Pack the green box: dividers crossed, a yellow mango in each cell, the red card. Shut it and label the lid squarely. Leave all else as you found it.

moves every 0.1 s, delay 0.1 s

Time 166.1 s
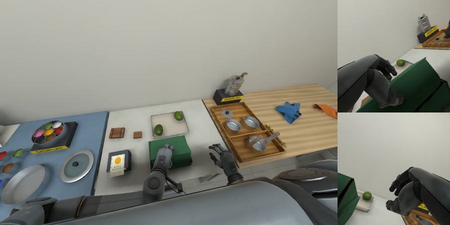C551 R558651304465561571500424566022t517528623i525567624m506566624r487540567e622567267 L503652299520590538494540409046t518485623i526422625m506422625r487460567e403610240

R505494507504494482500 L500512498520500504500
R505496505503495487500 L500512497518501504500
R502499503501497494500 L501513497515501503500
R500500501 L501512497509500501500
L500511498502500500500t499498499
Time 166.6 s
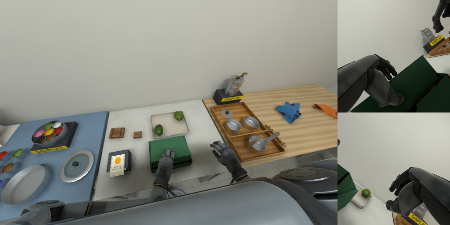C551 R560650306473565572477424560022t517528623i525567624m506566624r487540567e623560267 L504658297516575564490566425047t516485624i526422625m506422625r487460567e407613238

L500508498495500499500
L500505498487500498500
L500503498483500497500e493497498
L500503498482500496500t500499500
L500502498485500497500t501501500
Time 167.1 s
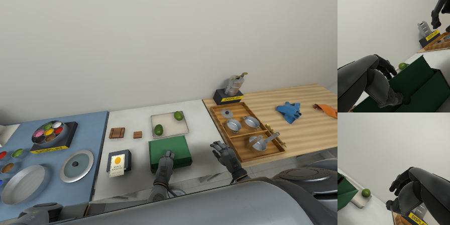C551 R560649306473565572478424561022t517528623i525567624m506566624r487540567e623560267 L504661295519585549493551414046t516484623i526421625m506421625r487460567e407613237

hold
Lm500503499
hold
Lm500504499
L500504499497500499500
L500509499493500499500m500505499
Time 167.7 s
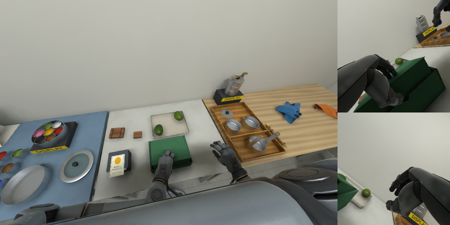C551 R560649306473565571478424561022t517528623i525567624m506566624r487540567e623560266 L504662294520589540494542410047t516485623i526422625m506420625r487460567e406613236

L500513499492499499500
L500514499493499499500
L500515498494500499500m500504500
L500514498496500499500m500504500e501500503
L500511499498500499500
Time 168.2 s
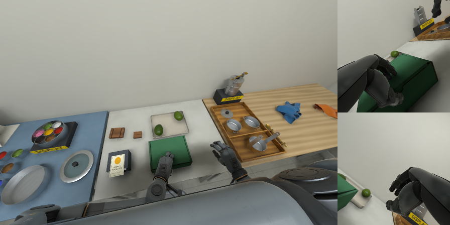C551 R560649306473565571478424561022t517528623i525567624m506566624r487540567e623560266 L504669293522593529495531405046t516484623i526422625m506422624r487460567e406613235

Lm500503500
hold
hold
L501494497t500495500i499505500m500505500
L501486494t500490500i499510500
L501480495i500505500m500504500
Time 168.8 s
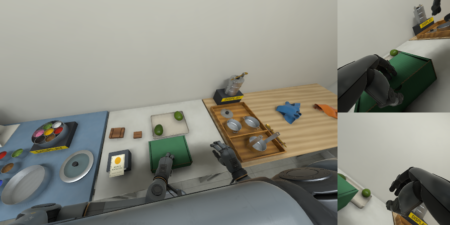C551 R560649306473565571478424561022t517528623i525567624m506566624r487540567e623560266 L505669293523593528495530405044t517484623i526423625m506425624r487460567e406613236

L500479494501499500500t500497500i500505500m500504500
L493482490506497501500t500498500i500503500m500504500
L482487486512494503500i500502500m500501500e492496487
L469497483515492503500t501500500i500502500m500501500e487492484
L460505481515492503500t501500500e482488482
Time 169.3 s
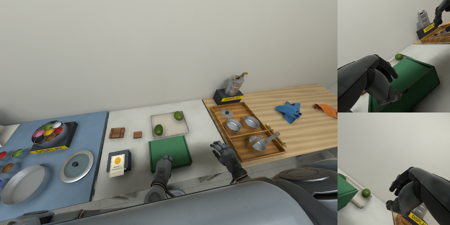C551 R560649306473565571478424561022t517528623i525567624m506566624r487540567e623560266 L501660288519591537499538408028t516476623i525431625m506431624r487460567e403612231

L455510480514493504500t501496499i500503499m500503499r500500499e482486483
L454512480513493505500t499500500i500501500m500499500r500500499e484487484
L454512481513493505500t500496500i500502500m500501500e487488485
L454512481513493504500t500494499i500503500m500502500r500500497e490490486
L454511481513493504500t500500501i500499501m500501501r500500501e493492487
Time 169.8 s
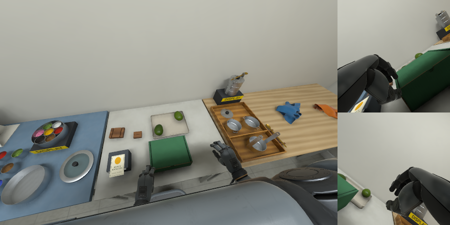C551 R560649306473565571478424561022t517528623i525567624m506566624r487540567e623560266 L477664278506579562507561421025t517474623i525433624m506431624r487460566e395605222

L455511480513493504500i500498501e496494488
L454511481513493505500i500497500e498496489
L454511482513493505500e499497489
L454510486512494504500e500498491
L456510490511495504500e501499488
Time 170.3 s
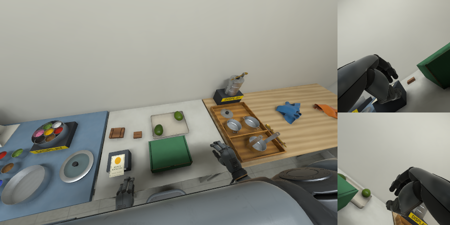C551 R560650306473565571478424561022t517528623i525567624m506566624r487540567e623560267 L451670268492561579510579440025t517474624i525432625m506432625r487460567e392602216

L460509496509495504500e502500486
L468506500507496503500
L482503502504498502500
hold
L500500501
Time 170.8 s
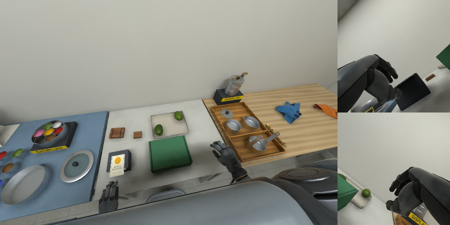C551 R560649306473565571478424561022t517528623i525567624m506566624r487540567e624560267 L432673266483547587509588454025t517474624i525432624m506432625r487460567e392601212

hold
L499500502
L496501514
L493501527
L493501531500501500500
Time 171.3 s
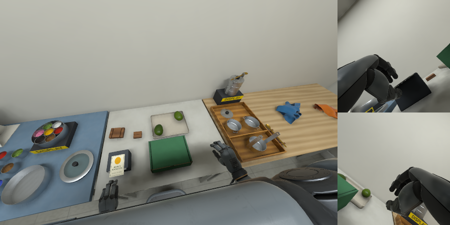C551 R560649306473565572478424561022t517528623i525567624m506566624r487540567e623560267 L431673269482547586509588454025t517474624i525432624m506432625r487460567e392601213

L495500527
L497500515
hold
hold
hold
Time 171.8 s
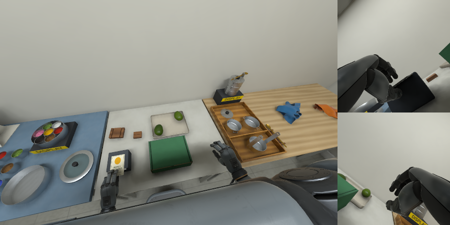C551 R560649306473565571478424561022t517528623i525567624m506566624r487540567e623560266 L429673280483547587509588454025t517474624i525432624m506432625r487460567e391600217

Rt500501500i500498500m500498500 Lt500495500i500502500m500503500
Rt500503500i500496500m500496500 Lt500493500i500504500m500506500
Li500504500
Rt500503500i500497500 Lt500494500i500504500m500506500
Rt500501500i500499500 Lt500494500i500504500m500506500
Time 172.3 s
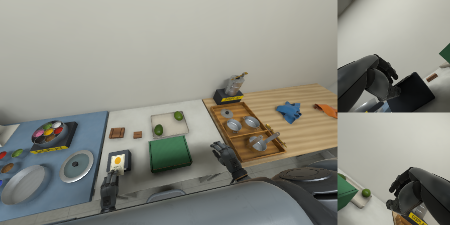C551 R560649306473565571478424561017t517530623i525563624m506563624r487540567e623560266 L429673280483547587509588454016t517469624i525435625m506437625r487460567e391600217

Rt500505499i500498499m500497499r500500498 Lt500494500i500504500m500506500
Rt500499500i500501500m500500501r500500501 Lt500494499i500505500m500506499
Rt500502500i500499500m500499500r500500499 Lt500494499i500505500m500506499
R499500501500499500500t499499501i500500501m500501501r500500501 L500499500i500505500m500501500
R494499506499493499500t500501500i500501500m500499499 L500494500t500500499i500505500
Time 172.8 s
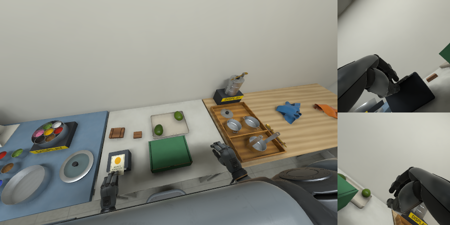C551 R560649306473565571478424561013t517532623i525562624m506561625r487540566e623560266 L429673280483547587509588454002t517461624i525441625m506444625r487460567e391600217

R489498511497486498500t500505499i500498500m500497499r500500498 L500489501t500501500i500505500
R486497514496482497500t500499500i500499500m500501500r500500501 L500485501t500499500i500501500m500502499
R484497514496481497500i500499500r500500501 L500482499t501494499i500501499m500504499r500500499
R484498513496482497500t500497501 L500478499t501490497i500502498m500505498r500500497
R484499513496482497500 L501475499i500503498
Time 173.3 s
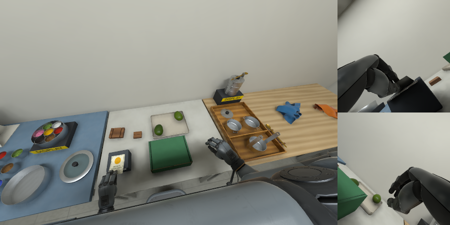C551 R554649311459569560460428556011t517533623i525561624m506561624r487540566e624553267 L429667280483547586509588454000t517461624i524445625m506446625r487460567e387596216

R482500513496482496500 L501473500i500505498m500504498r500500497
R481500514496482496500 L502472501r500500497
R479501515496482496500e496499513 L514470506501500500500r500500497e495491500
R477502515496482496500 L528469510r500500497e499499506
R474503515496482496500 L538473514502499500500r500500497e505511509
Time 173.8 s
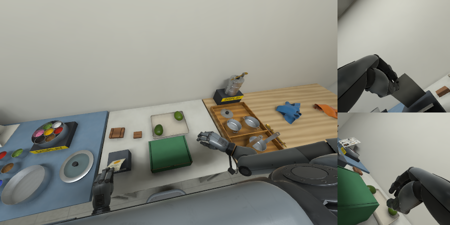C551 R543649318447576538437435543013t517532624i525561624m506562625r487540567e622550272 L432652281483547587509588454000t517459623i524445624m506447624r487460562e382588215

R471505516496483495500 L544480516e512521509
R467506516497483494500 L547486517r500499497e517526509
R464508514497483494500 L547489516500501500500e520528510
R463510510498485493500 L547492516499501500500e523529511
R466510506498488493500 L548493517498501500500e527529512
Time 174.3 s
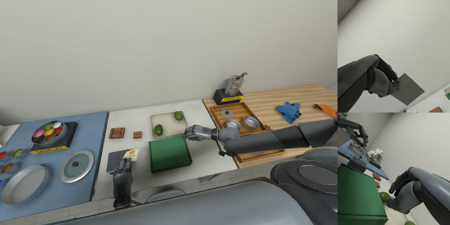C551 R526653325447583515420445523013t517532624i525561624m506562625r487540567e616556284 L455641289482546587509589455000t517459623i524445624m506447624r487459558e389599220

R480505503499493496500 L548493517r500499499e531528513
L548495516499501500500e534527513
L549496515e538526514
L549499515501501499500e540523515
R500500500 L546506515502501499500
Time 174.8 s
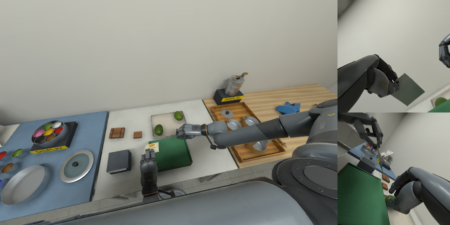C551 R517656326451587508414450514013t517532624i525561624m506562625r487540567e611559292 L482638298482548586508588453000t517459623i524445624m506447624r487458556e407615227

L542514514
L533520510
L523522505499500500500
L511515501
hold
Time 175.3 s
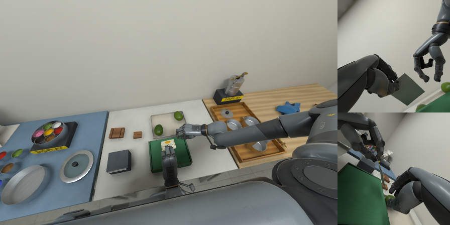C551 R517656326451587508414450514013t517532624i525561624m506562625r487540567e611559291 L502646305483546587509589455000t517459623i524445624m506447624r486458556e428623232

hold
L499500500
L500501501
L499505505499500502500
L497510509499501504500
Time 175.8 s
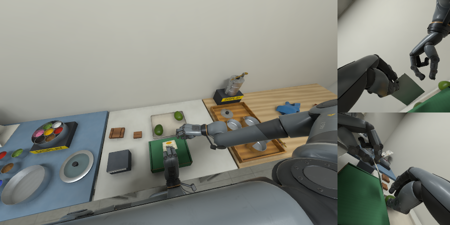C551 R517656326451587508414450514013t517532624i525561624m506562625r487540567e611559292 L503647305483547587509589454000t517459623i524445624m506447624r486458556e429623232

L496512508500501504500
L497511505500500503500
L499510500
L501510496
L502510494
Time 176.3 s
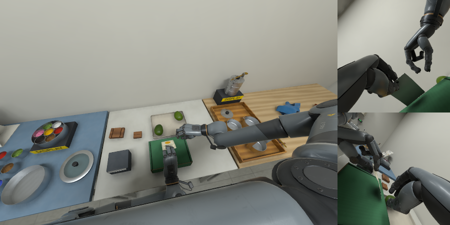C551 R517656326451587508414450514013t517532624i525561624m506562625r487540567e611559291 L501653308481546587503589454000t517459623i524445624m506447624r486458556e430623234

R498500499 L502510493
R486504497 L501511492
R473509494 L501512493
R468511492 L501513494
R467510492 L501513494
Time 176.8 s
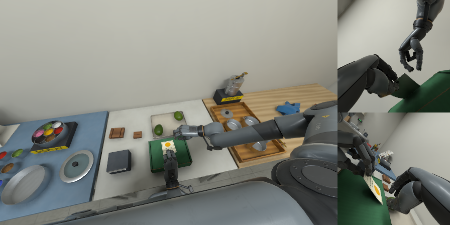C551 R511658325451587508414450514013t517532624i525561624m506562625r487540567e609563293 L502659304481546587503589454000t517459623i524445624m506447624r486458556e432624232

R469510493 L501513495
R473511494 L500512496
R481512496 L500507498
R489512497
R496512499 L500500500
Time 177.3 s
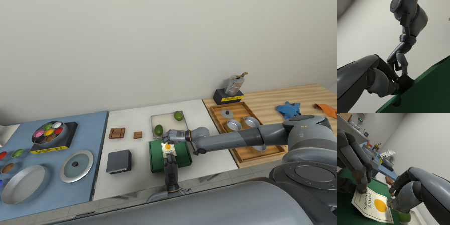C551 R496664321451587508414450514013t517532624i525561624m506562625r487540567e605577292 L503665302481546587504589454000t517459623i524445624m506447624r486458556e435624231

R500512500
R500507500
hold
Rt499495501
Rt499494501
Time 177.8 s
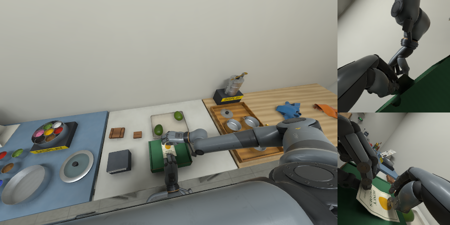C551 R494667321451587508415450513009t517536622i525561624m506562625r487540567e603580293 L503665302481546587504589454000t517459623i524445624m506447624r486458556e435624231

Rt499493502 Lt501495498i500503499
R500504500t499492502 Lt500498500i500501500m500501500
L500499500t500501500i500499500m500499500
Rt499491502 L500498500t500501500i500498500m500498500
Rt499490502 L500498501t500502500i500498500m500497500
